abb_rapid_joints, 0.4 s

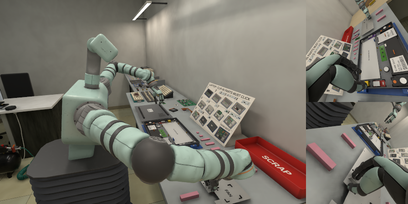R joints 70 86 -77 86 158 -74 -71, 484 -363 26, 0 0 -100, -1 100 0, 18, tips 13 24 104, 18 54 105, 3 55 105. L joints 106 100 -95 124 125 -48 -4, 454 249 163, 1 0 -100, -57 82 0, 19, tips 12 -22 106, 17 -59 107, 4 -48 102. Torso joints 179. Base. Camera 169 -792 534, 22 92 -32, 97 -24 -3
T_ROB_R: MoveAbsJ [70.4,85.6,-77.1,86.3,158.0,-74.1,-71.4], vmax, fine, tool0;
T_ROB_R: g_MoveTo 17.9;
T_ROB_R: Set_thumb [12.8,23.8,104.1];
T_ROB_R: Set_index [18.0,54.0,105.0];
T_ROB_R: Set_middle [3.5,54.7,105.0];
T_ROB_L: MoveAbsJ [106.5,99.6,-94.9,124.1,124.7,-48.3,-3.9], vmax, fine, tool0;
T_ROB_L: g_MoveTo 19.0;
T_ROB_L: Set_thumb [12.3,-21.8,105.6];
T_ROB_L: Set_index [17.2,-59.0,107.1];
T_ROB_L: Set_middle [3.8,-47.7,101.6];
Set_torso [179.1];
Set_base [0.0,0.0,0.0];

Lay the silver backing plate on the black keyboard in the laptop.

T_ROB_R: g_MoveTo 18.3;
T_ROB_R: Set_thumb [12.9,23.6,104.2];
T_ROB_R: Set_index [18.0,54.2,105.0];
T_ROB_R: Set_middle [3.5,54.7,104.9];
T_ROB_L: g_MoveTo 59.9;
T_ROB_L: Set_thumb [13.2,10.3,103.3];
T_ROB_L: Set_index [13.0,-89.1,104.0];
T_ROB_L: Set_middle [5.2,-36.3,64.8];
Set_base [-0.1,-0.1,0.0];
